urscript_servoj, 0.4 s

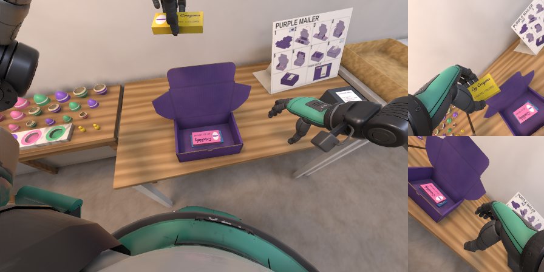R joints 18 62 -22 138 51 -61 18, 412 -144 178, 14 9 -99, 79 59 17, 80, tips 15 -1 124, 21 94 126, 4 94 125, -12 95 122, -28 96 107. L joints 87 44 -47 124 59 -115 67, 449 150 416, 11 0 -99, -98 -17 -11, 49, tips 15 -13 124, 21 -77 125, 4 -77 125, -13 -77 121, -27 -74 109. Torso joints 277. Base. Head 13 52. Camera 110 16 538, 52 13 -84, 22 -98 -2
servoj([0.3071, 1.0764, -0.3786, 2.4010, 0.8960, -1.0560, 0.3103]) # right
rq_move(44) # right
set_thumb([0.015, -0.001, 0.124]) # right
set_index([0.021, 0.094, 0.126]) # right
set_middle([0.004, 0.094, 0.125]) # right
set_ring([-0.012, 0.095, 0.122]) # right
set_little([-0.028, 0.096, 0.107]) # right
servoj([1.5216, 0.7669, -0.8151, 2.1559, 1.0262, -2.0087, 1.1778]) # left
rq_move(126) # left
set_thumb([0.015, -0.013, 0.124]) # left
set_index([0.021, -0.077, 0.125]) # left
set_middle([0.004, -0.077, 0.125]) # left
set_ring([-0.013, -0.077, 0.121]) # left
set_little([-0.027, -0.074, 0.109]) # left
set_torso([0.277])
set_base([0.000, 0.000, 0.0000])
set_head([0.2221, 0.9156])

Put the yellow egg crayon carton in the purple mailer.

servoj([0.3066, 1.0747, -0.3803, 2.4002, 0.8940, -1.0555, 0.3103]) # right
rq_move(43) # right
set_thumb([0.015, -0.001, 0.125]) # right
set_little([-0.027, 0.096, 0.107]) # right
servoj([1.7798, 0.7512, -1.3480, 2.2336, 1.1335, -1.8731, 1.6688]) # left
rq_move(166) # left
set_thumb([0.015, -0.030, 0.122]) # left
set_index([0.021, -0.068, 0.124]) # left
set_middle([0.004, -0.072, 0.124]) # left
set_ring([-0.013, -0.075, 0.122]) # left
set_base([0.000, 0.000, 0.0003])
